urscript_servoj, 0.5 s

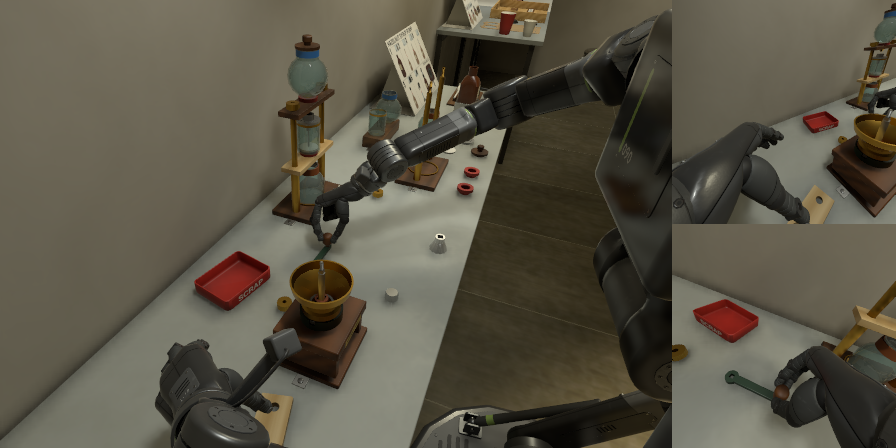R joints 42 48 -68 87 37 -35 67, 526 -225 40, 4 37 -93, 99 -14 -2, 15, tips 16 30 124, 23 58 126, 6 61 125, -11 43 56, -22 42 50. L joints 25 39 -13 83 84 -62 -13, 518 252 162, -5 -56 -83, -92 34 -17, 96, tips 15 12 123, 21 -106 124, 4 -106 125, -13 -107 122, -28 -104 102. Torso joints 327. Base. Camera 311 547 650, 20 -79 -58, -96 -26 2
servoj([0.7398, 0.8413, -1.1888, 1.5173, 0.6528, -0.6057, 1.1678]) # right
rq_move(216) # right
set_thumb([0.016, 0.030, 0.124]) # right
set_index([0.023, 0.058, 0.126]) # right
set_middle([0.006, 0.061, 0.125]) # right
set_ring([-0.011, 0.043, 0.056]) # right
set_little([-0.022, 0.042, 0.050]) # right
servoj([0.4309, 0.6745, -0.2193, 1.4511, 1.4638, -1.0867, -0.2352]) # left
rq_move(0) # left
set_thumb([0.015, 0.012, 0.123]) # left
set_index([0.021, -0.106, 0.124]) # left
set_middle([0.004, -0.106, 0.125]) # left
set_ring([-0.013, -0.107, 0.122]) # left
set_little([-0.028, -0.104, 0.102]) # left
set_torso([0.327])
set_base([0.000, 0.000, 0.0000])

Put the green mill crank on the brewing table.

servoj([0.7386, 0.8410, -1.1882, 1.5177, 0.6516, -0.6051, 1.1689]) # right
rq_move(198) # right
set_thumb([0.015, 0.026, 0.125]) # right
set_index([0.023, 0.062, 0.126]) # right
set_middle([0.006, 0.065, 0.126]) # right
